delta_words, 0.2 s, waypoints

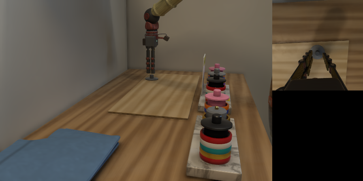R 82 306 1507, 0 100 -1, 27 0 96, 40. Base. Camera 372, 0 27 96, 100 1 0

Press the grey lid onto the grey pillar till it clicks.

R right 0 B500500500
